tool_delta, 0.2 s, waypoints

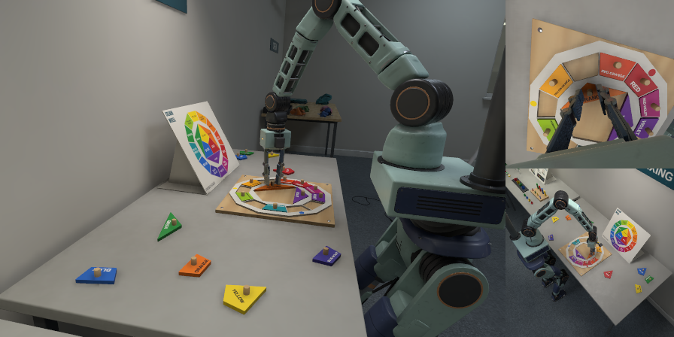R 90 381 1126, 0 100 1, 95 0 31, 32. Base. Camera 427, 1 29 96, 100 -4 0

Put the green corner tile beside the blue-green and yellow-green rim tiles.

R499498485500500499500 B500500500
